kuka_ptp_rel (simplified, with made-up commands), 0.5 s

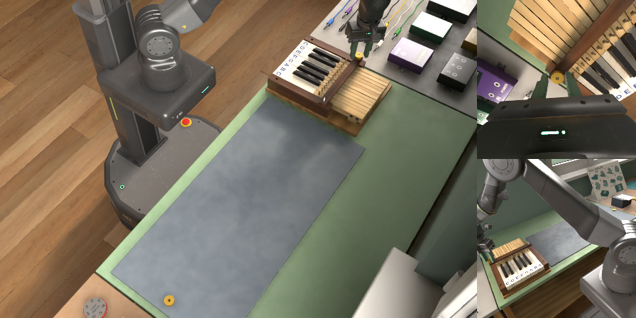R joints -48 55 63 0 62 94, 523 416 92, 0 -1 -100, -71 -70 1, 34. Torso joints 405. Base. Camera 918 -766 1258, -33 45 -83, 81 59 -1

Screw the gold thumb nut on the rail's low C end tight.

PTP_REL {A1 0.00, A2 -0.21, A3 0.51, A4 -0.16, A5 -0.69, A6 -58.04}
